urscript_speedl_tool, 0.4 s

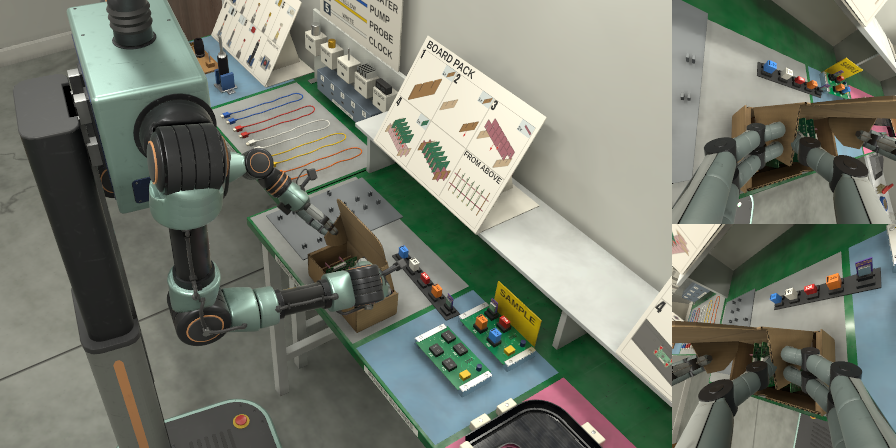R 84 1201 1162, 14 67 73, 53 57 -63, 2, tips 0 -13 147, 12 5 144, -12 6 146. L -17 1201 1325, 72 66 -20, 32 -57 -75, 3, tips 0 12 147, 12 -7 144, -12 -8 146. Base. Camera 1341, 0 67 75, 100 0 0

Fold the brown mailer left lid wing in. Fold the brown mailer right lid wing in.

speedl(in_tool([-0.024, 0.007, 0.001, 0.06, 0.15, -0.17]), a=5) # right
rq_move(255) # right
set_thumb([0.000, 0.000, 0.000]) # right
set_index([0.000, 0.000, 0.000]) # right
set_middle([0.000, 0.000, 0.000]) # right
speedl(in_tool([-0.025, -0.008, 0.002, -0.03, 0.14, 0.17]), a=5) # left
rq_move(255) # left
set_thumb([0.000, 0.000, 0.000]) # left
set_index([0.000, 0.000, 0.000]) # left
set_middle([0.000, 0.000, 0.000]) # left
set_base([0.000, 0.000, 0.000])
